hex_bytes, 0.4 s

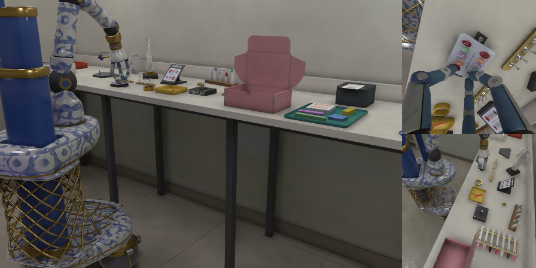R -396 310 1923, 13 98 16, 60 -20 77, 19, tips 0 -36 146, 7 4 147, -7 4 147. Base. Camera 1153, 0 30 95, 100 1 0

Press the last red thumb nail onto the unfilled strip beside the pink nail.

7FD80581D800800800DF6800800800800800800800800800800800800
